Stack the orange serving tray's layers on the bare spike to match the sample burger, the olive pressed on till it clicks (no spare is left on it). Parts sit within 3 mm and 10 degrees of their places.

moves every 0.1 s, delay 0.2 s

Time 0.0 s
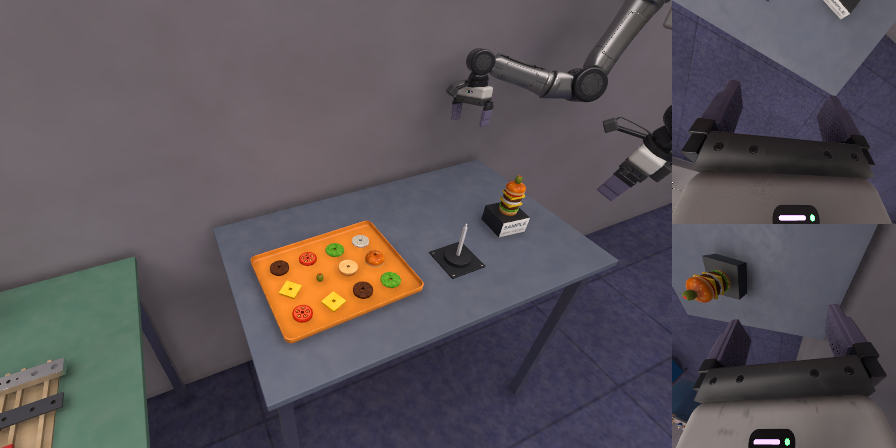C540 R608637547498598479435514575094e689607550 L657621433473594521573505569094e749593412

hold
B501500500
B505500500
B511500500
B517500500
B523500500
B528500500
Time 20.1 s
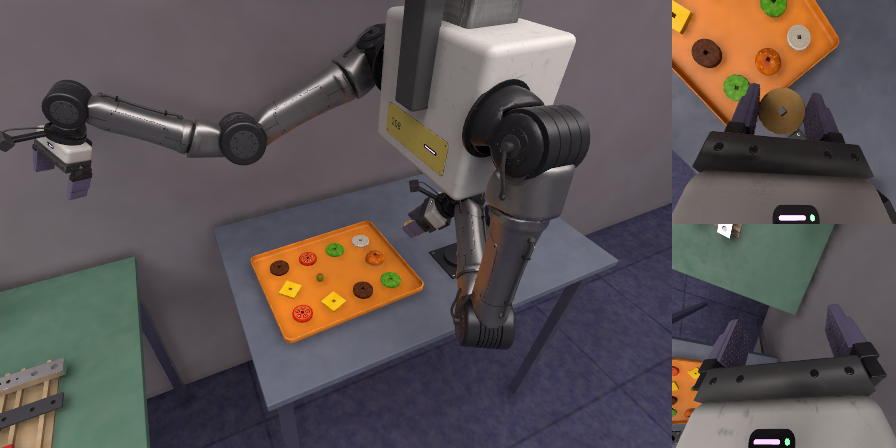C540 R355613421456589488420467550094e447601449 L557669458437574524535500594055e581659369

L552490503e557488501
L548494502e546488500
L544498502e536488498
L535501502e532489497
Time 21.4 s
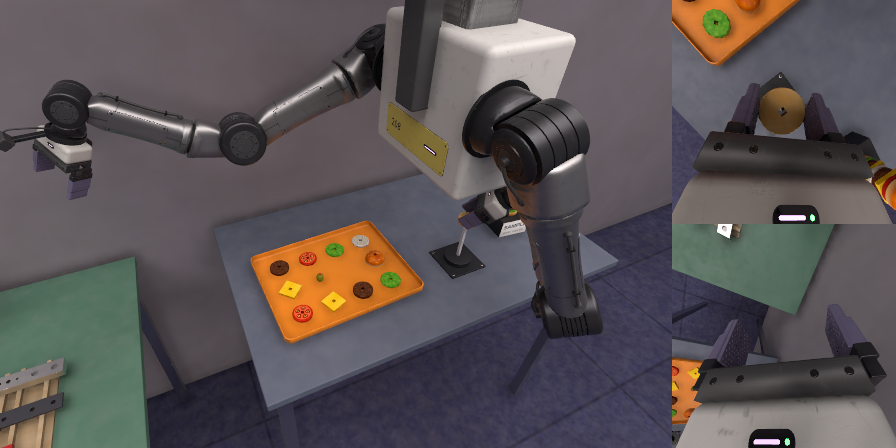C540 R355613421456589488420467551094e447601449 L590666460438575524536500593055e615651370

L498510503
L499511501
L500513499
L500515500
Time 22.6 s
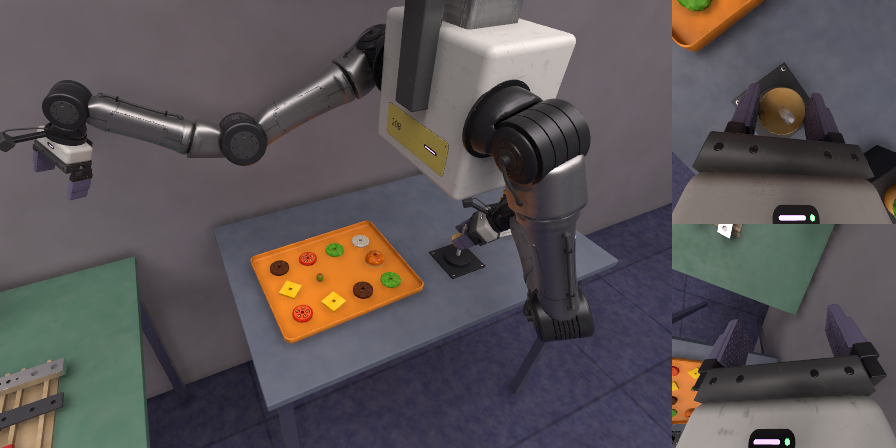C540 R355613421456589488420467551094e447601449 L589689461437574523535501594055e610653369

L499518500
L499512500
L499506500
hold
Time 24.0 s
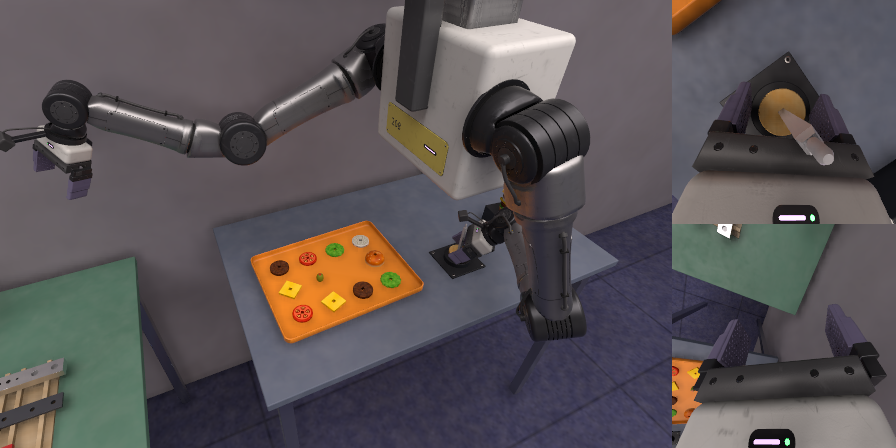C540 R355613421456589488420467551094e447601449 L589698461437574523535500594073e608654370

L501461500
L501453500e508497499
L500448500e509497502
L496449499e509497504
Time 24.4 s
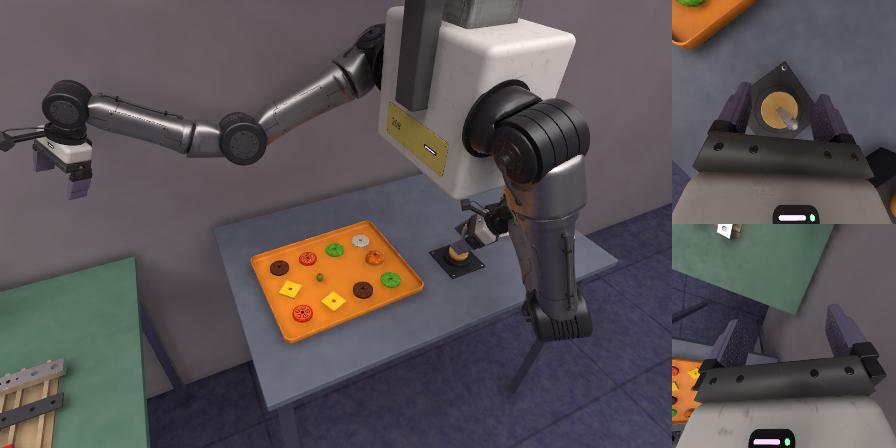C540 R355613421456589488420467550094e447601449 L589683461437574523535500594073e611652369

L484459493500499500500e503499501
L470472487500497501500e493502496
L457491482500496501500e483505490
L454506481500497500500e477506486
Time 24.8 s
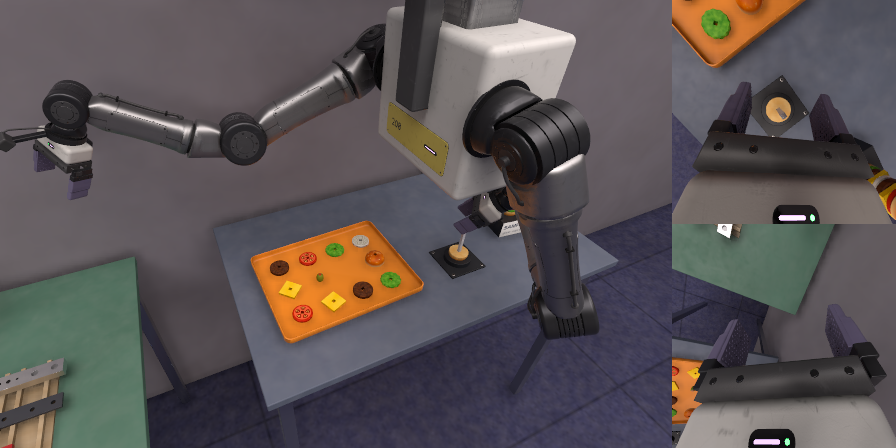C540 R355613421456589489420467550094e447601449 L583666458437574522533500594073e612652369

L453517481500497500500e474507483
L455521481500496501500e474505483
L456524481500496501500
L457525481500496500500
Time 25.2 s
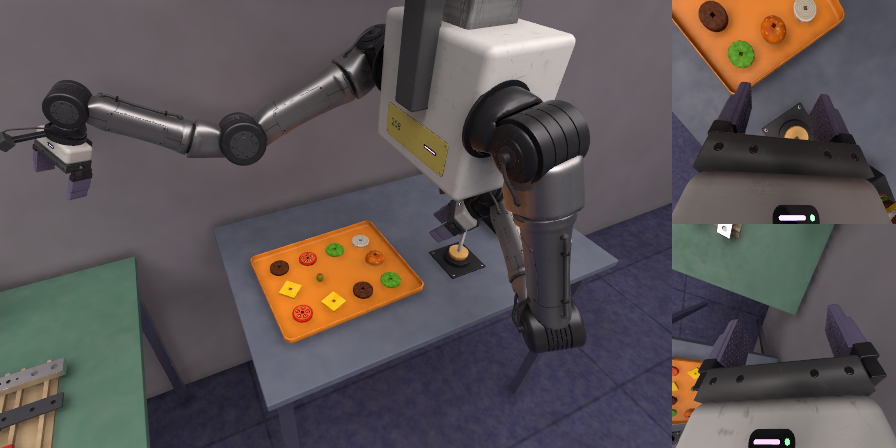C540 R355613421456589488420467551094e447601449 L567670452436574520529500596073e605654364

L458526482500496500500
L460527483500497500500
L465528485500497500500
L472528487
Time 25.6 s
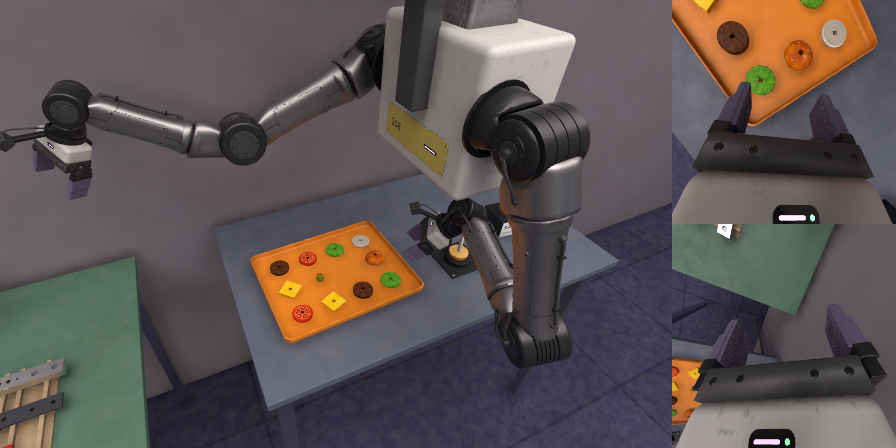C540 R355613421456589489420467550094e447601449 L547682443434574516524500597073e593655356

L480525491500498500500
L487522494
L492517497
L495512498
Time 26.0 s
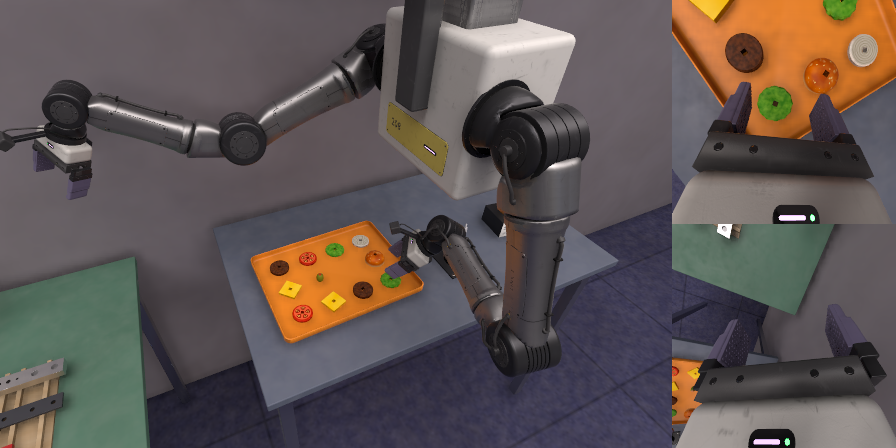C540 R355613421456589488420467551094e447601449 L538692439434574514521500598073e588655353

L498506499
L499503500
hold
L500500500
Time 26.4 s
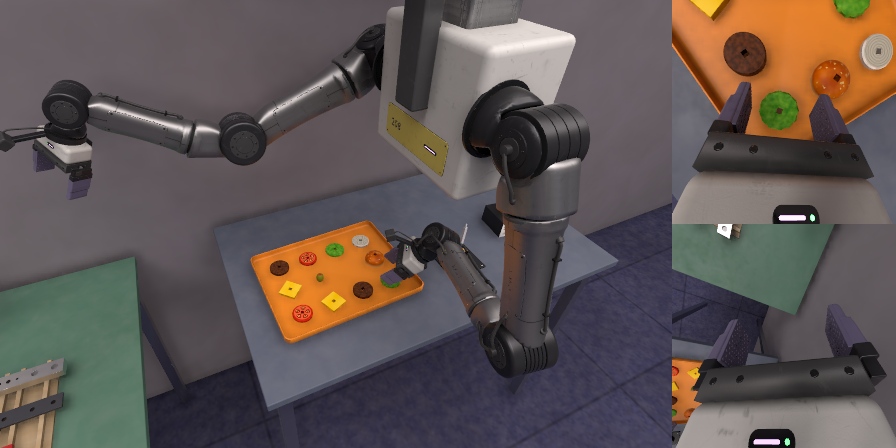C540 R355613421456589488420467551094e447601449 L537696438434574514521500598073e587655353

hold
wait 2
L501508500500500499500
L502516499
L501518499
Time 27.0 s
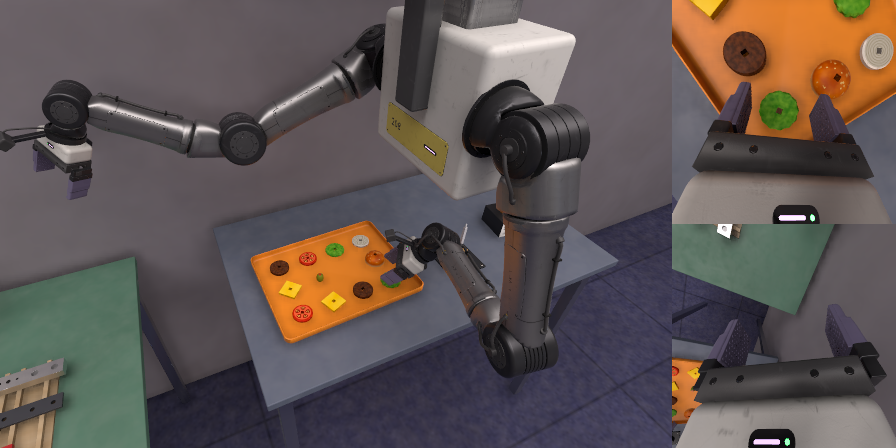C540 R355613421456589488420467551094e447601449 L537696438434574514521500598073e587655353

L501514500
L500508500
hold
hold
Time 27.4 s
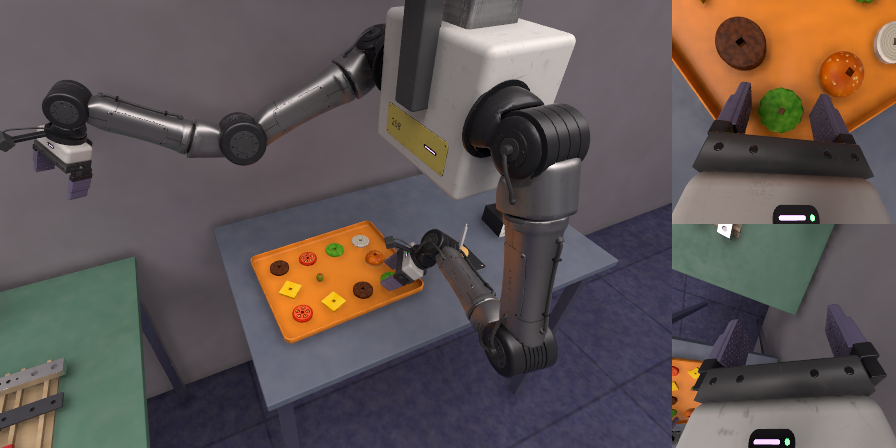C540 R355613421456589488420467550094e447601449 L537703438435574514521500598073e587655353

hold
L500500500500500500460
L500500500500500500460
L500500500500500500460
hold
L500499500500500500460
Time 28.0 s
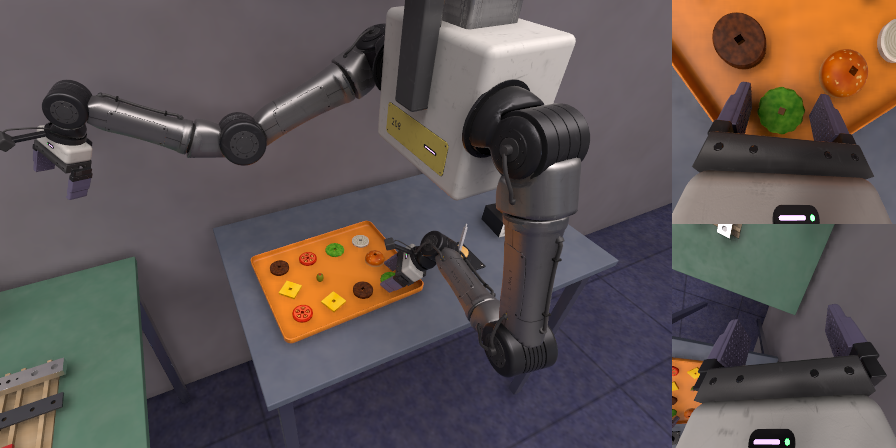C540 R355613421456589488420467550094e447601449 L537703438435574514521500598069e587655353

L500499500500500500460
L500500500500500500490
L500500500500500500490
L501493501500501500490e497500498
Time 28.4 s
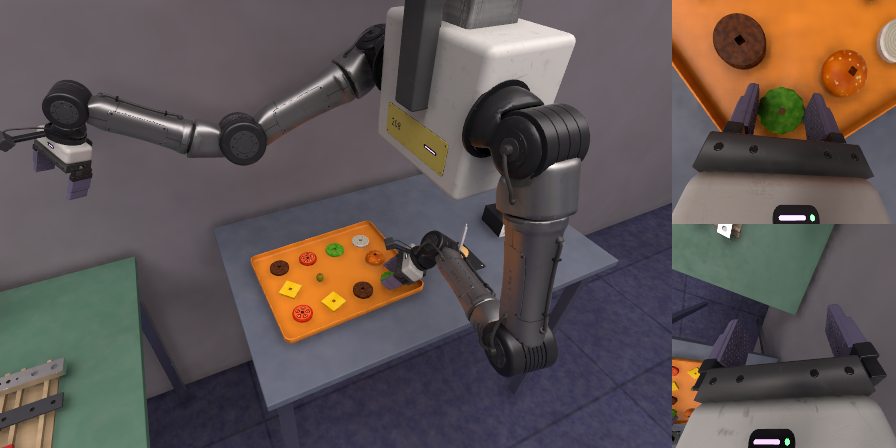C540 R355613421456589488420467551094e447601449 L537703438435574514521500598056e587655353

L503480502500502500500e497499496
L508467504500505500500
L516459507500509500500
L525459511500513500500
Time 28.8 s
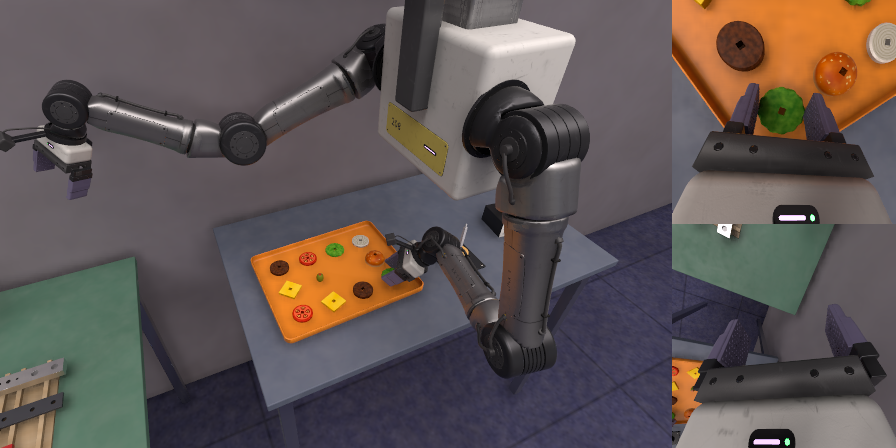C540 R355613421456589488420467551094e447601449 L539695439435574516524500597056e586655352

L533463515500515500500
L538467518500517500500
L540469519500518500500
L542471519500518500500
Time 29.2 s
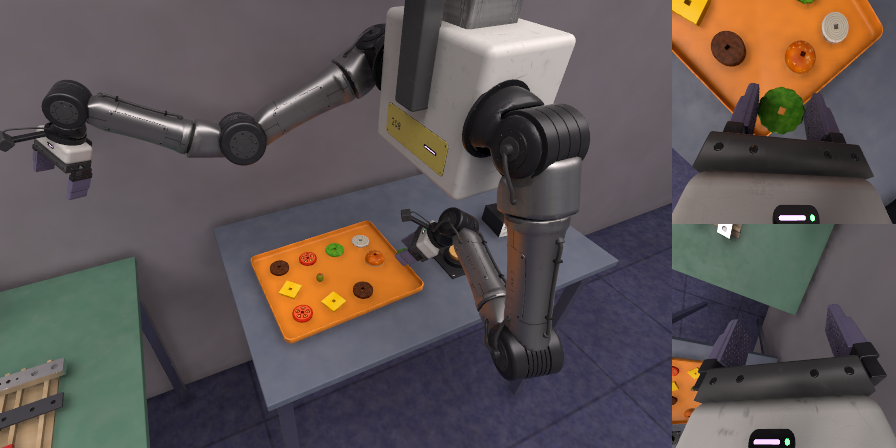C540 R355613421456589488420467550094e447601449 L549681444439575527540500591056e588654350

L543474520500518500500
L545478521500518500500
L546482521500517500500e508502512
L546488520500515500500e509502513
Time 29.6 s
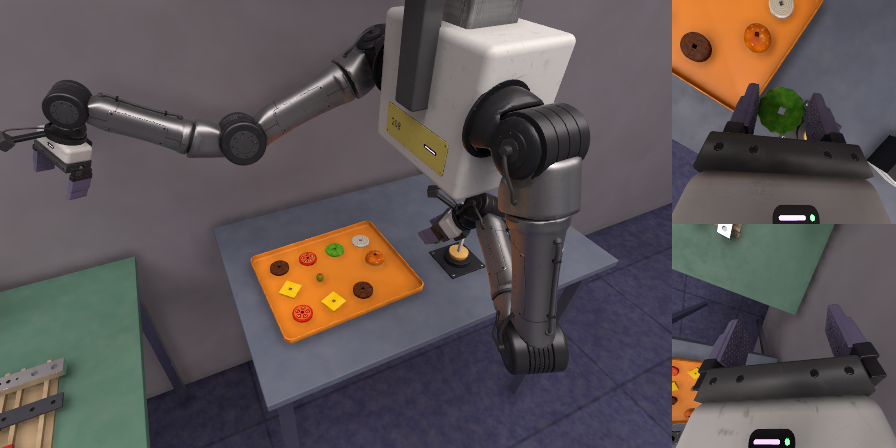C540 R355613421456589488420467550094e447601449 L569669453449575543565500576056e593655354

L543494519500512500500
L536498516501508499500
L527501512
L516502507500501500500
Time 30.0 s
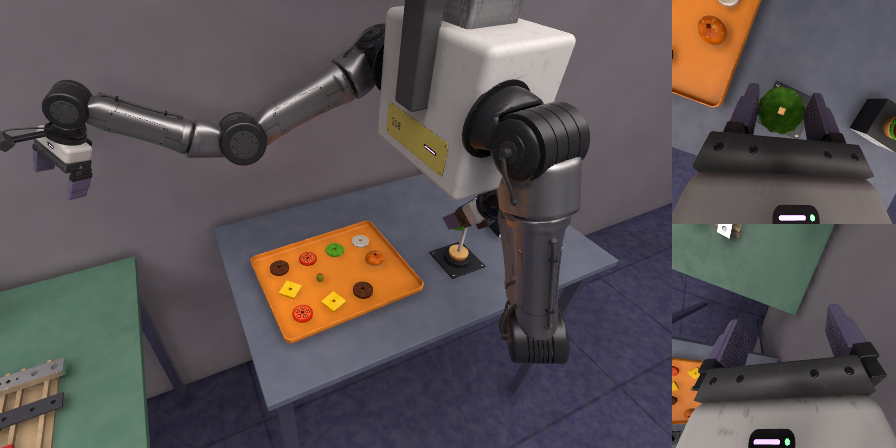C540 R355613421456589488420467550094e447601449 L584666460457574551576501565056e596655358

L507502503
L502500500
hold
hold
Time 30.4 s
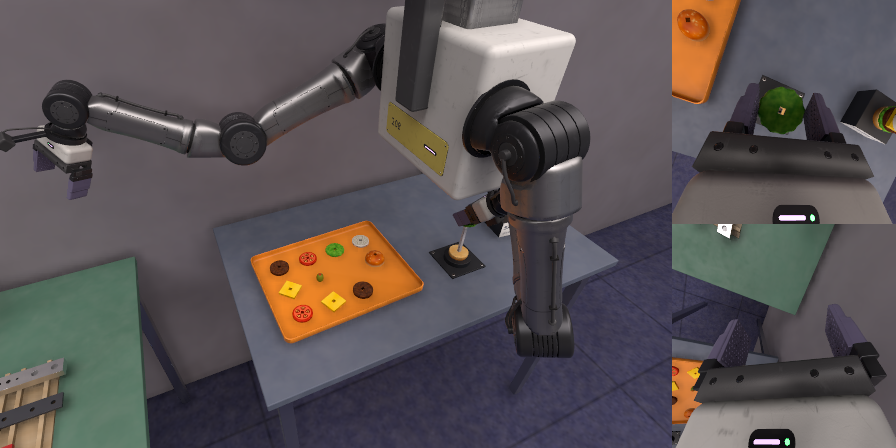C540 R355613421456589488420467550094e447601449 L590666463458574552578500563056e600655361

L500504500
L500508500
L500511499
L500511499
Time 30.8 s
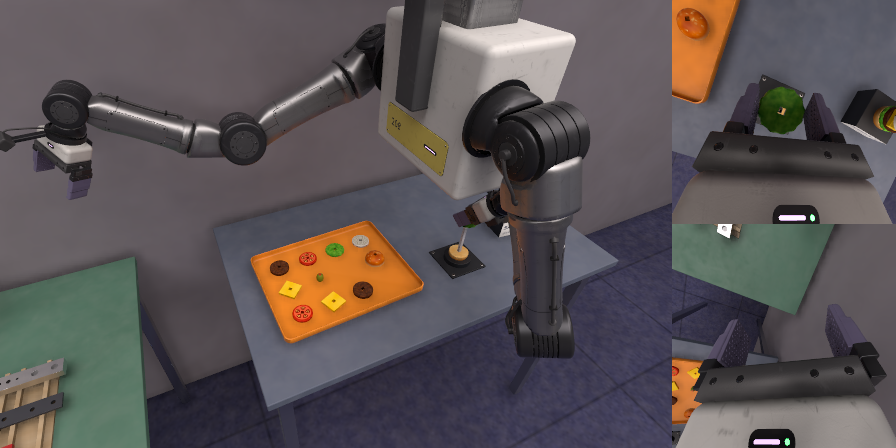C540 R355613421456589488420467551094e447601449 L590667462458574552577500563056e600655360

L500513500500501499500
L500515500
L500518500
L500523500
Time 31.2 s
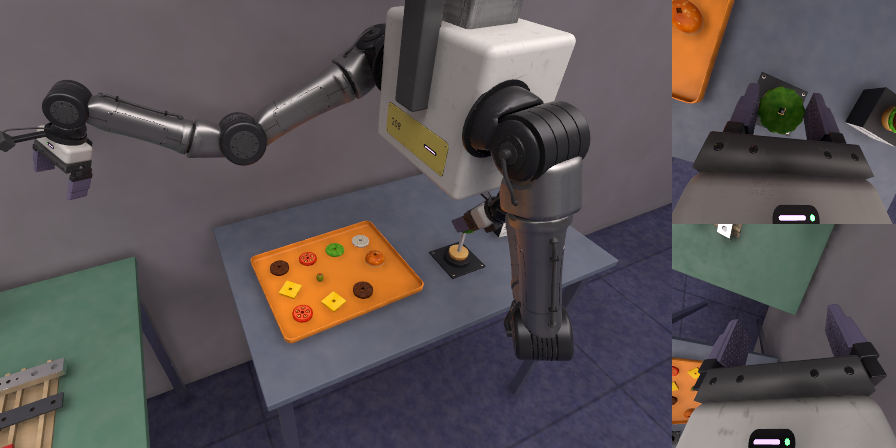C540 R355613421456589488420467550094e447601449 L590672462459575552578500563056e599655359

L500530500
L500534500
L500533500e492502499
L500529500e492502501
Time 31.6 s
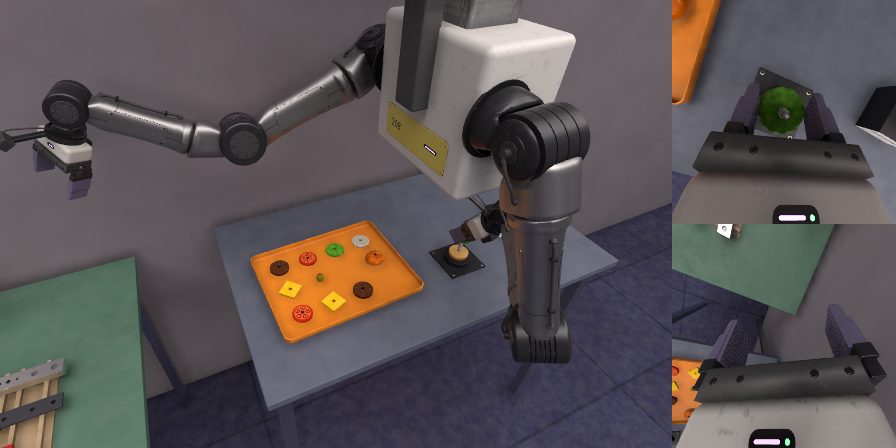C540 R355613421456589488420467551094e447601449 L590683462459575552578500563056e597655358

L500522500
L500514500
L500507500
hold
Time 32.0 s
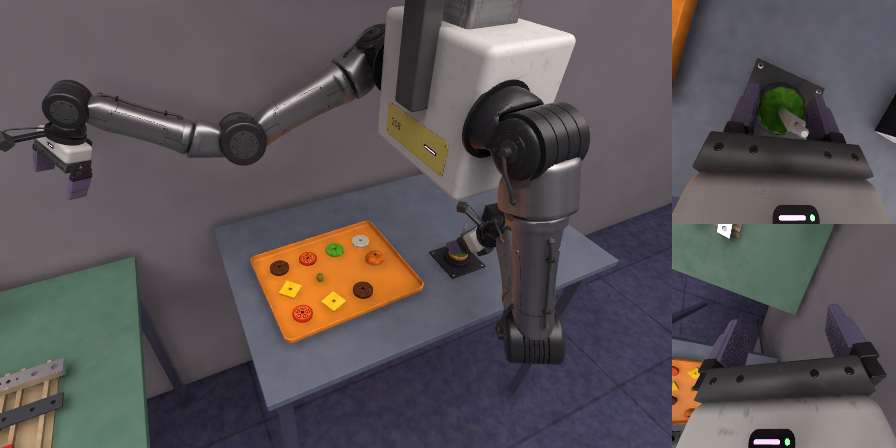C540 R355613421456589488420467551094e447601449 L590694462459575552578500563056e594655358

hold
L500501500500500500517
hold
hold
L500500500
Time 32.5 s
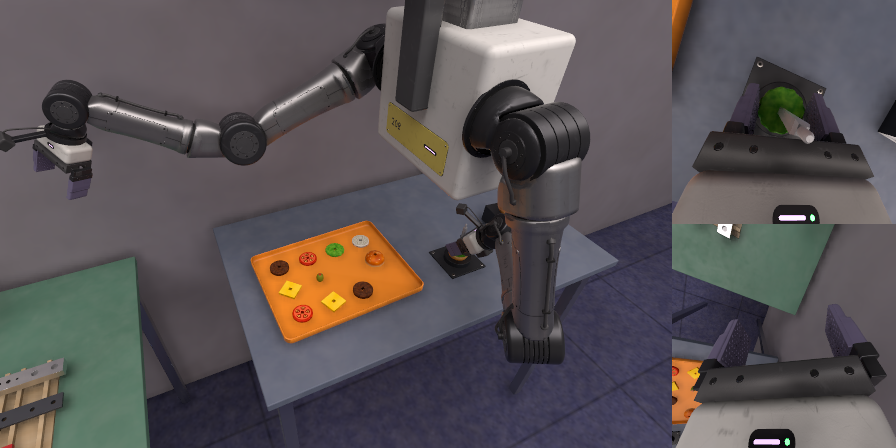C540 R355613421456589488420467551094e447601449 L590694462459575552578500563061e594655358

hold
hold
L500497500
L500486500
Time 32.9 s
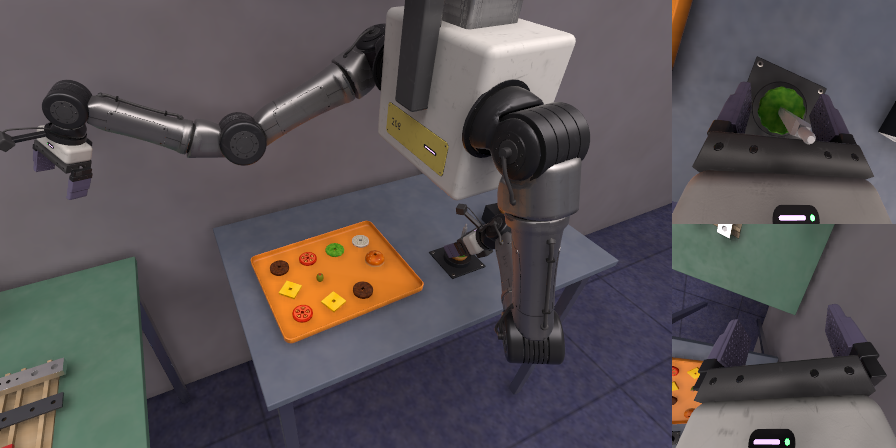C540 R355613421456589488420467550094e447601449 L590694462459575552578500563073e594655358

L500472500
L501458500
L499450500
L494447498500498501500
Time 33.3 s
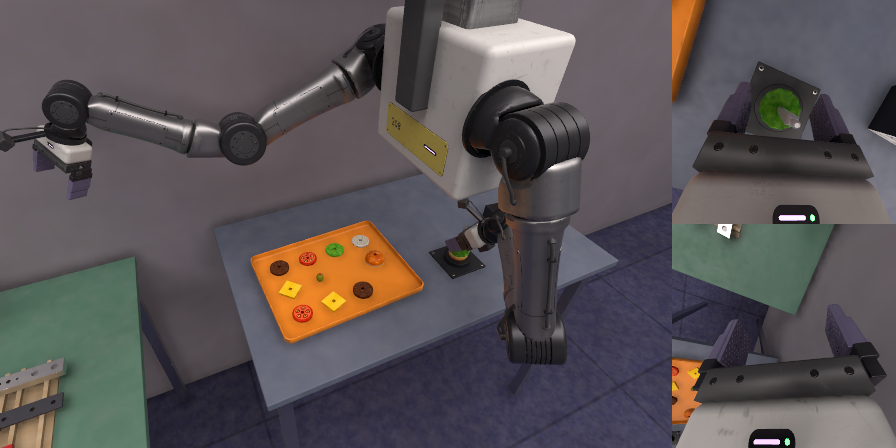C540 R355613421456589488420467551094e447601449 L590684462459575552578499562073e596655358

L486452495500497501500
L471470488500495500500e491501496
L456490481500494500500
L448506478500493501500
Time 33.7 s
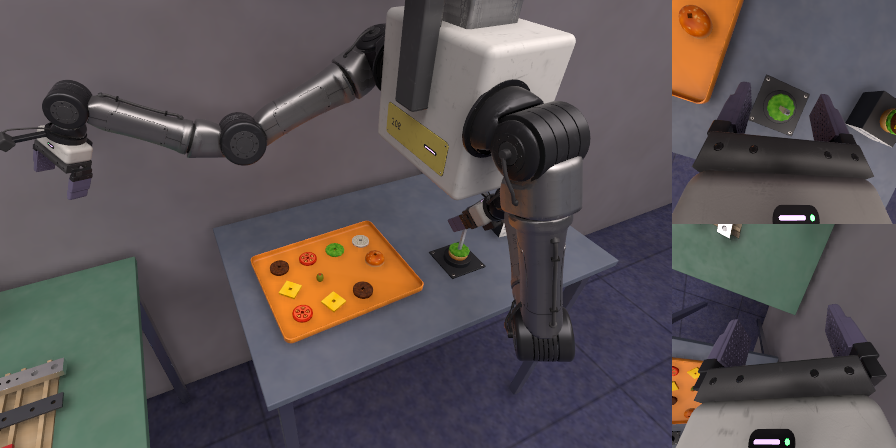C540 R355613421456589488420467550094e447601449 L585666460457575551576499565073e598655358

L449512478500492501500
L451515478500492500500
L450516478500492500500
L450517477500491500500
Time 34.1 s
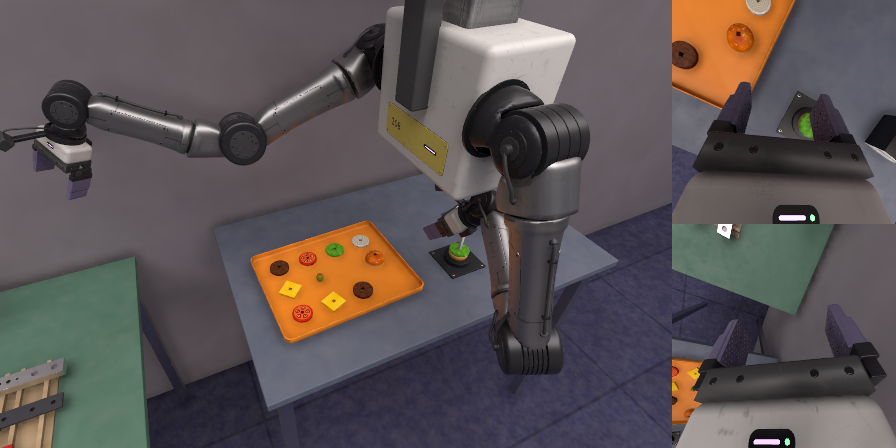C540 R355613421456589489420467550094e447601449 L565670451452575546569500573073e587654350

L451518478500491501500
L452518478500491501500
L452518478500492500500
L452519478500492500500
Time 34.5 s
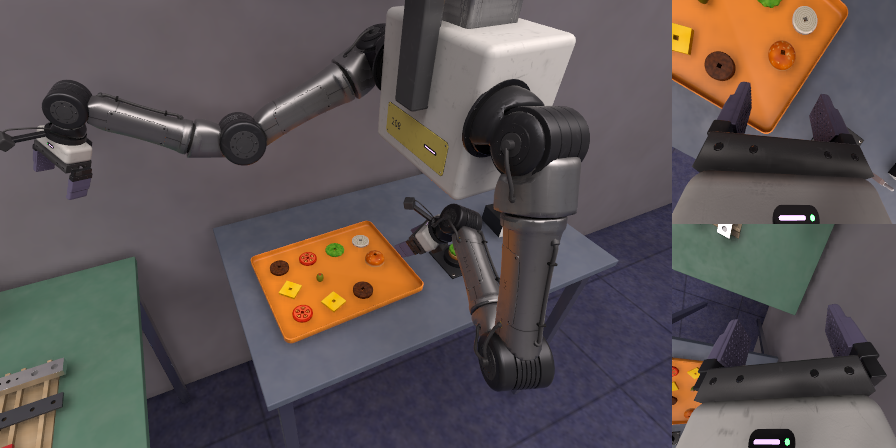C540 R355613421456589488420467551094e447601449 L544677441446574540559500581073e579652342

L453520479500493500500
L459522482500494500500
L466524485500495500500
L476524489500496501500
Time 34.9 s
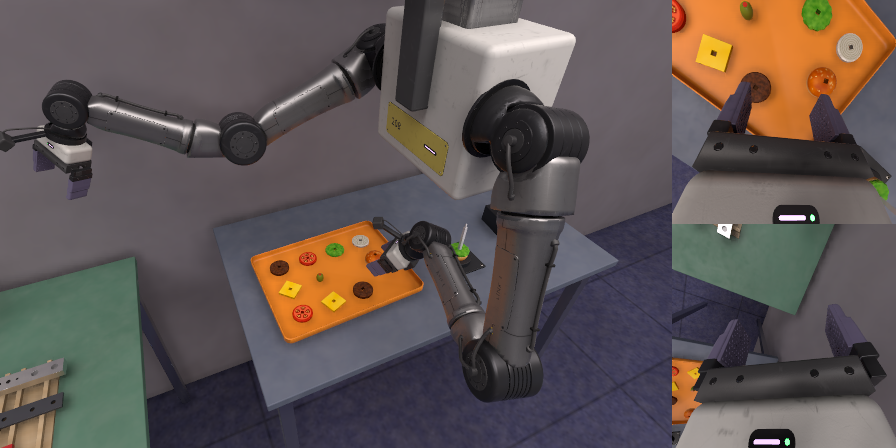C540 R355613421456589488420467551094e448601449 L526685433443574534551500586073e571649337

L484522492
L491517495500499500500
L494511497
L498506500
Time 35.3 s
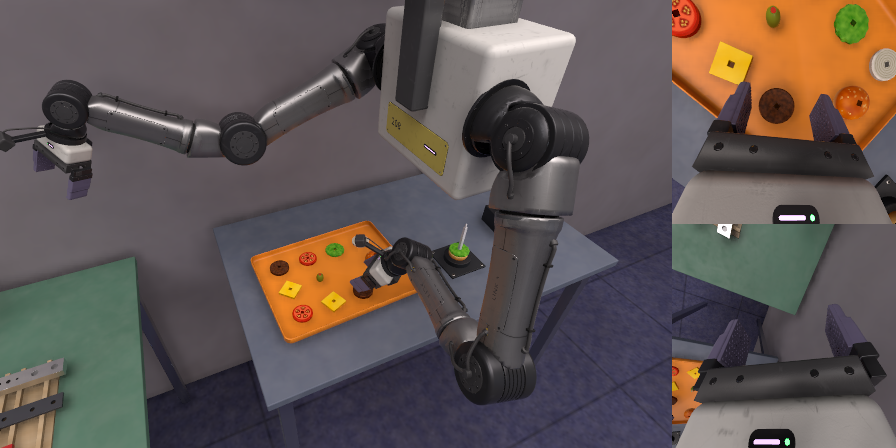C540 R355613421456589488420467551094e447601449 L518694429441574532547500588073e568649337

hold
hold
L500500500
hold
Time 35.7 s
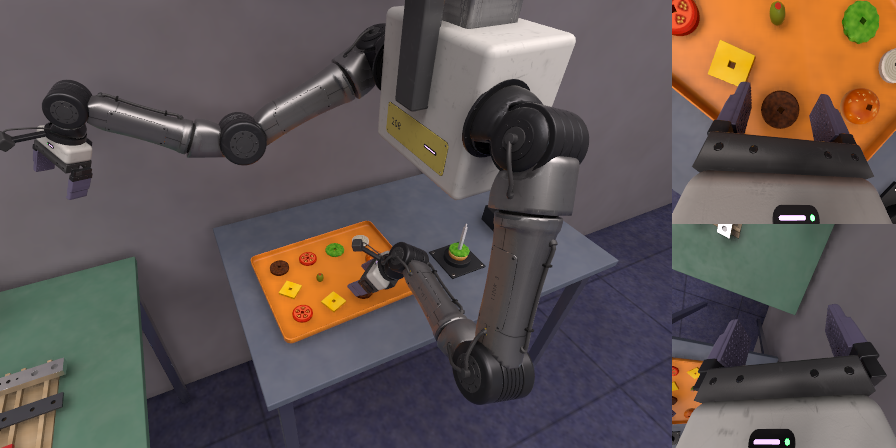C540 R355613421456589488420467550094e447601449 L517696429441574532547500588073e568649337

hold
L500508500
L501516501
L501518501
L501513501
L500507499
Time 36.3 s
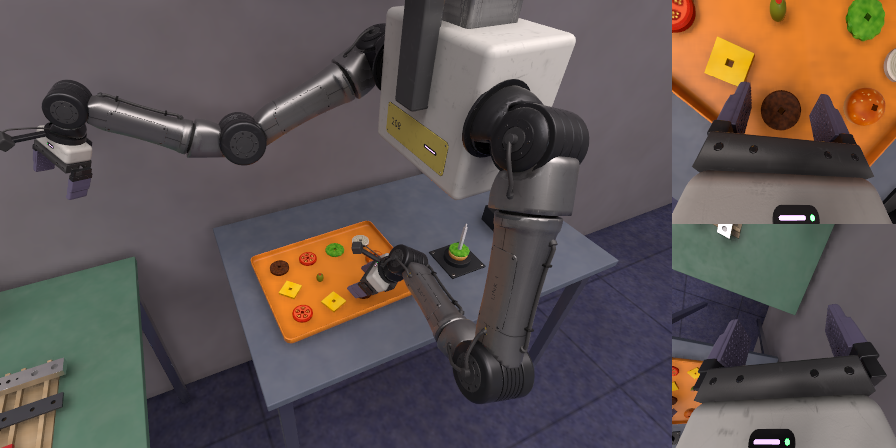C540 R355613421456589488420467551094e447601449 L517700429441574532547500588073e569650338

hold
hold
L500500500
L500500500500500500460
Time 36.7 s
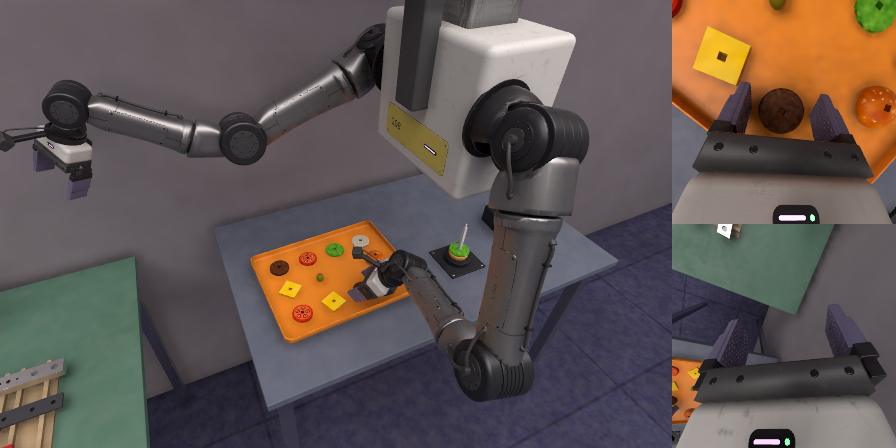C540 R355613421456589488420467551094e447601449 L517703429441574532547500588073e569650338

L500500500500501500460
L500500500500501500460
hold
L500500500500500500460
L500500500500499500460
L500498500500499500490
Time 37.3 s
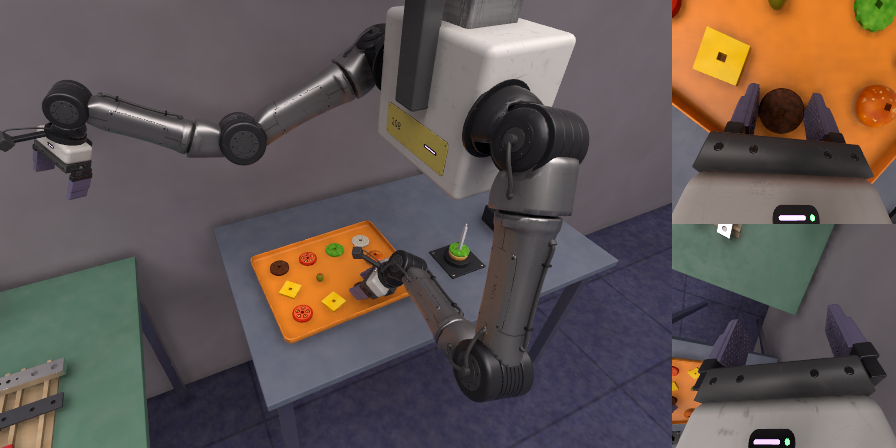C540 R355613421456589488420467550094e447601449 L517703429441574532548500588055e569650338

L501487501500500500490
L504475502500501500490
L513466506
L522463510500501500500
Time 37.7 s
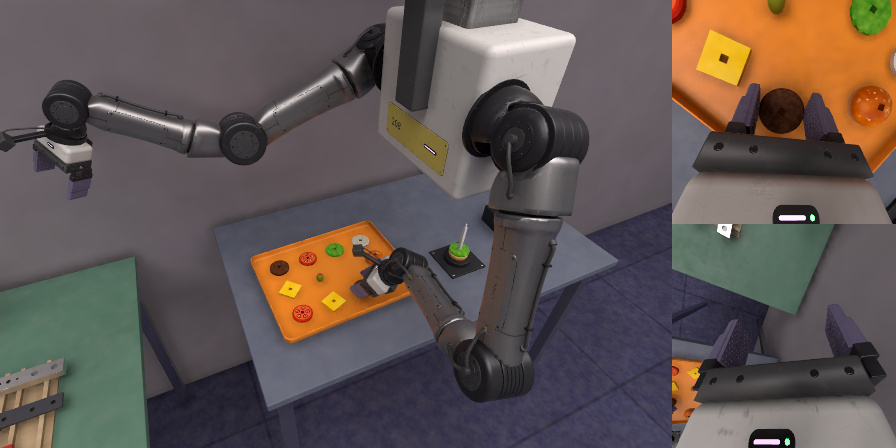C540 R355613421456589488420467551094e447601449 L518698429441574532548500588054e568649337

L533466515500502500500
L540472518500502500500
L544477520500502500500
L545478521500502500500
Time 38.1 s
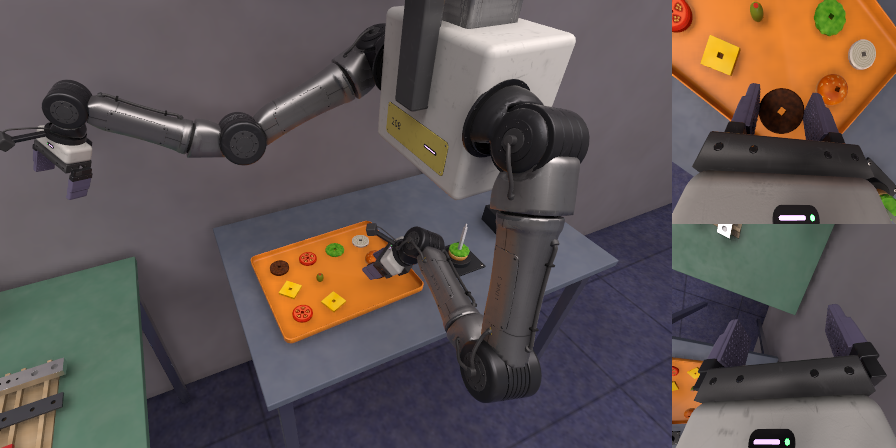C540 R355613421456589488420467551094e447601449 L528685434442574533550500587054e571650338

L544478520500503500500
L544479519500503500500
L545480520
L546480521500502500500
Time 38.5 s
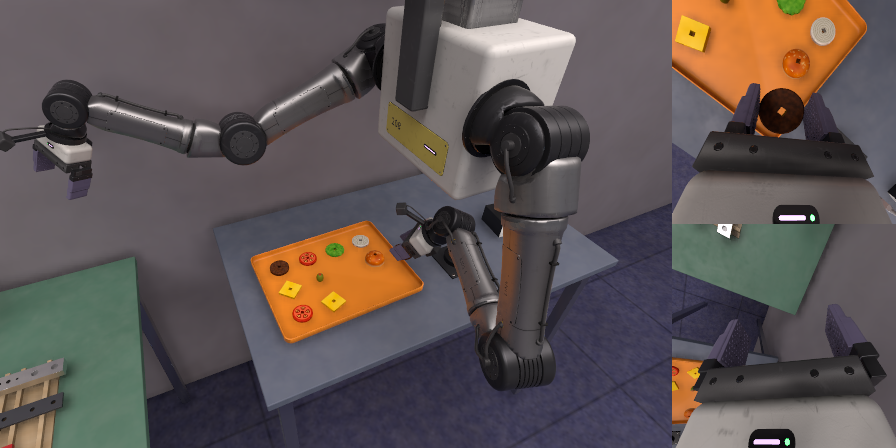C540 R355613421456589488420467551094e447601449 L548675443443574536553500585054e584653346

L546482521500503500500
L546485520e526502521
L547489520500502500500e526501522
L547492521500502500500e527499521
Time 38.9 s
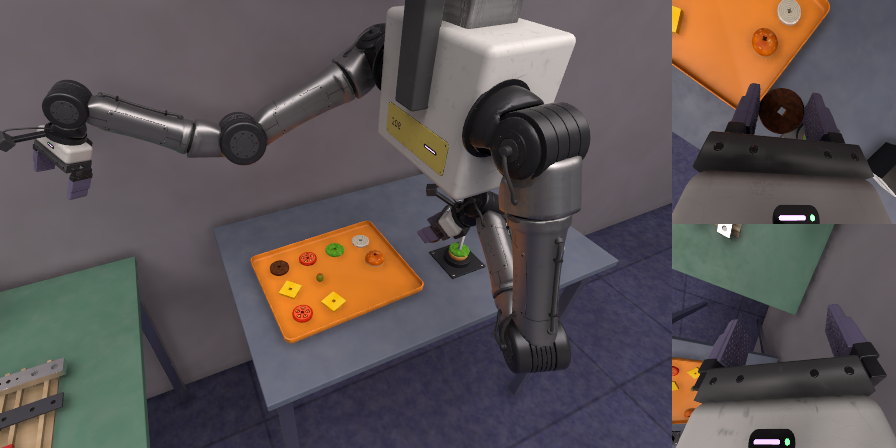C540 R355613421456589488420467551094e447601449 L567668451444574537556500583054e596654355

L543496519e525497518
L537499516500501500500e520497515
L528502512
L519503508
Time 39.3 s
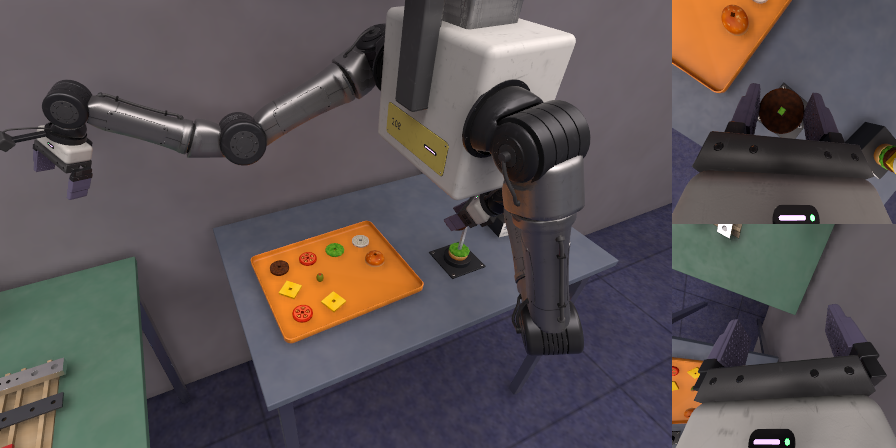C540 R355613421456589488420467550094e447601449 L585665459445574538557500582054e606654363

L510502504
hold
hold
hold
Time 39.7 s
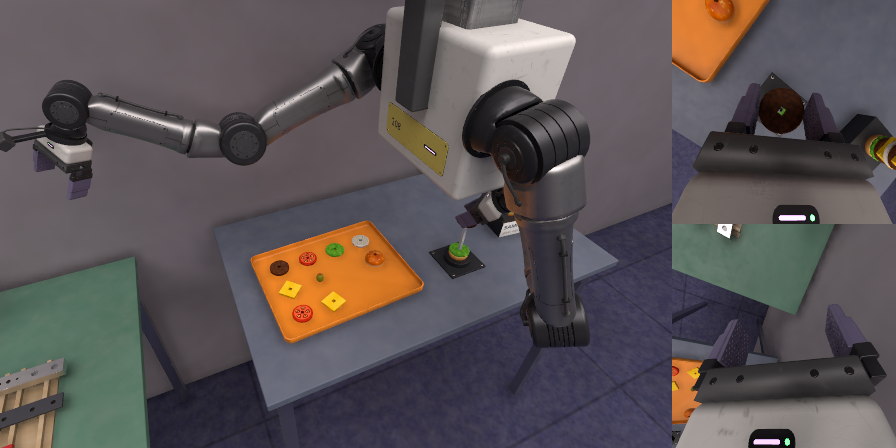C540 R355613421456589488420467551094e447601449 L590666462445574538557500582054e608653365

L500502500
L499505500
L499509500501500499500
L500511500
L500513500
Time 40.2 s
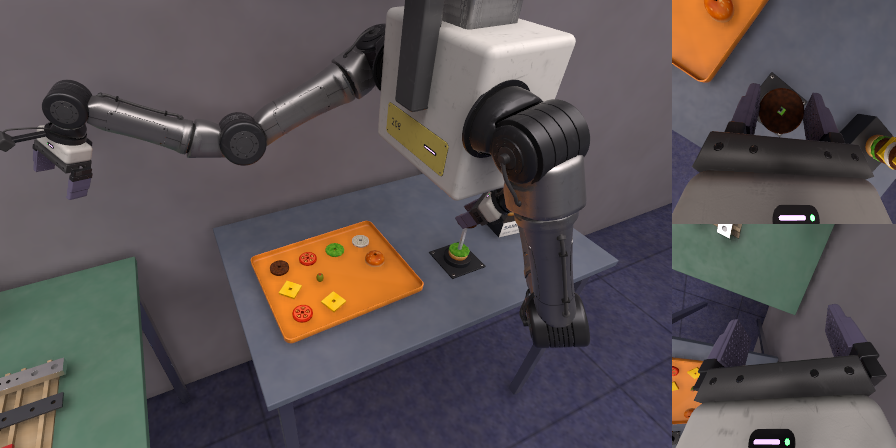C540 R355613421456589488420467550094e447601449 L590667462445574538557500582054e608653365

L500515500
L500518500
L500522500
L500527500
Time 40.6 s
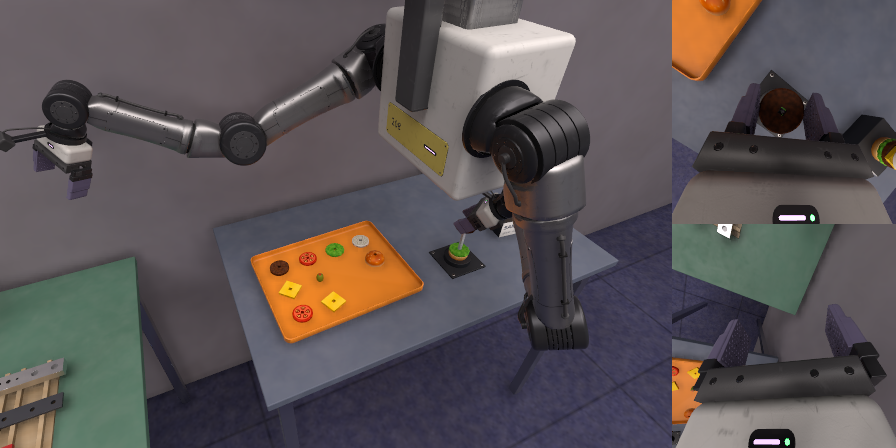C540 R355613421456589488420467551094e447601449 L590672462446574539557499582054e607653364

L500531500
L500530500500501500500
L500526500e491503501
L500519500
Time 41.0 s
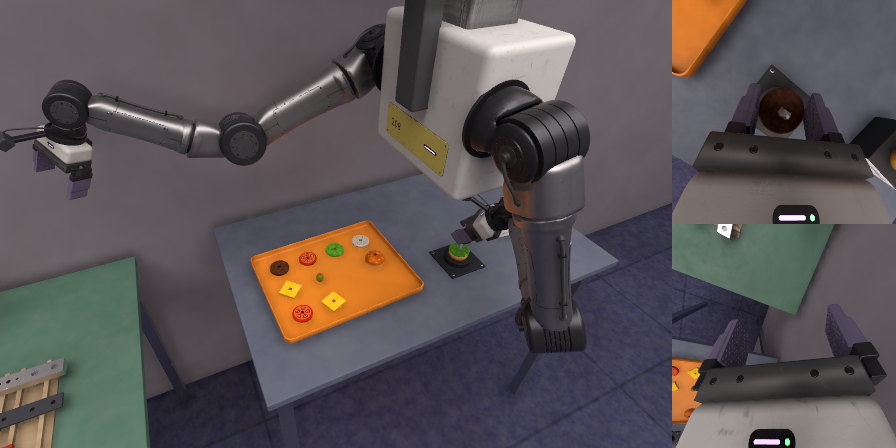C540 R355613421456589488420467550094e447601449 L590685462446574539557499582054e604654363

L500513500
L500507500
hold
hold
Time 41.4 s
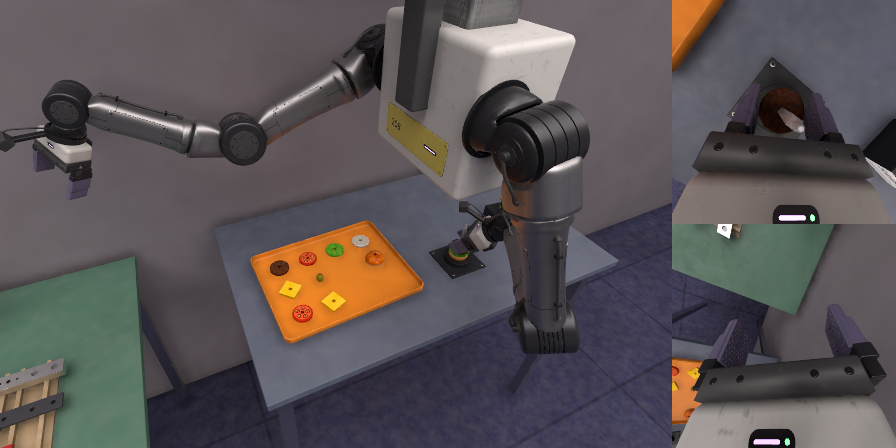C540 R355613421456589488420467551094e447601449 L590692462446574539558499581054e602655363

L500500500500500500517
hold
hold
hold
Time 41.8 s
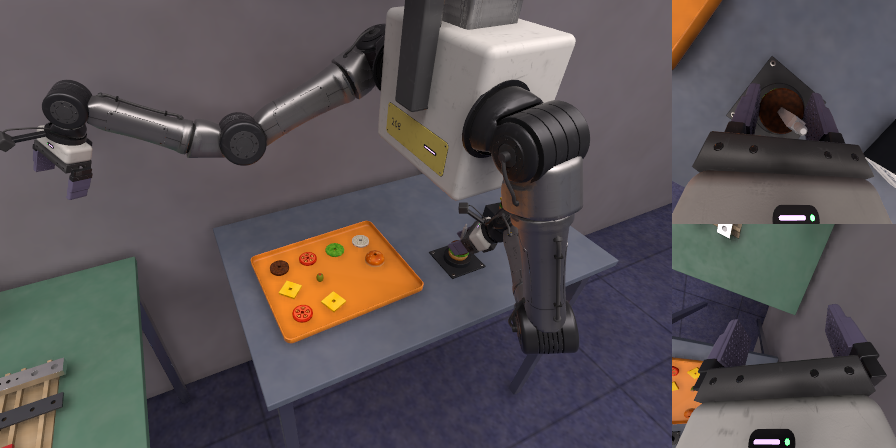C540 R355613421456589488420467550094e447601449 L590692462446574539558499581059e602655363

hold
hold
L500498500
L500487500
L500473500
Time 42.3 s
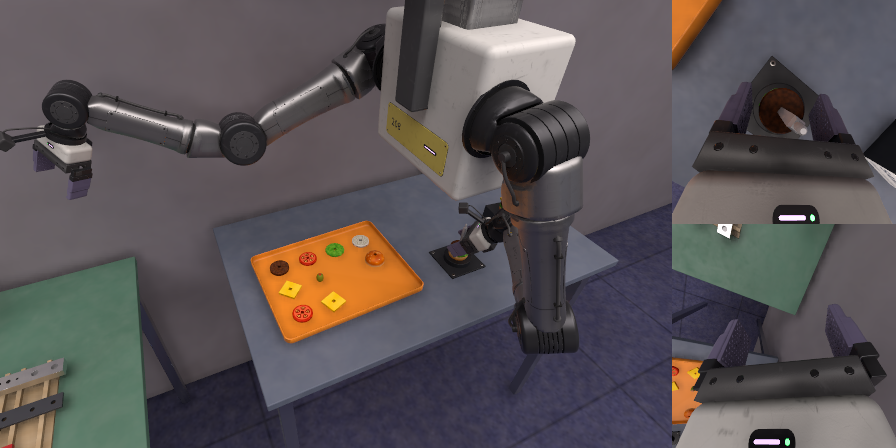C540 R355613421456589488420467551094e447601449 L590692462446574539558499581071e602655363

L501459501
L499452500
L492450497e505499503
L482456492e497501500
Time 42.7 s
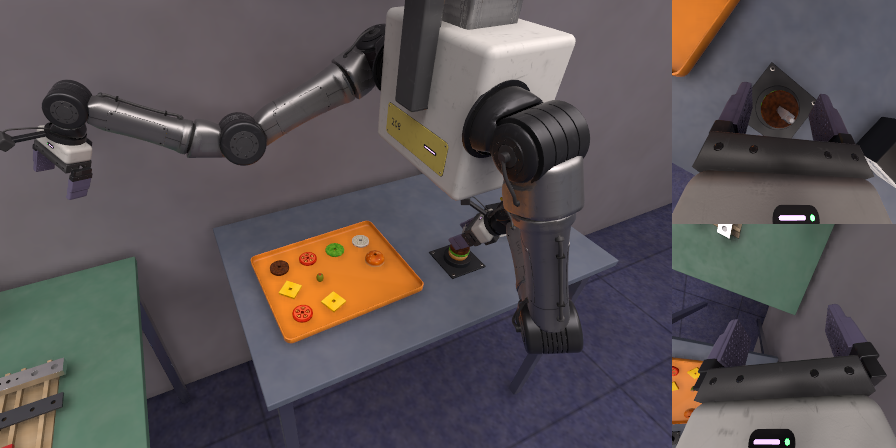C540 R355613421456589488420467551094e447601449 L590680462446574539558499581071e606654363

L467474486500501501500
L455493481
L449506477499501500500
L449510477500502500500
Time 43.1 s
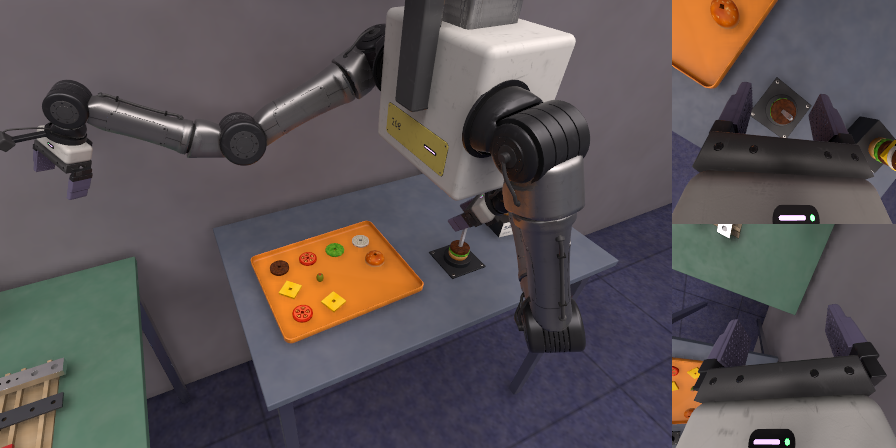C540 R355613421456589489420467550094e447601449 L583665459446574540559499581071e604654362

L450512478
L450513478500502501500
L451513478
L451513478500502500500
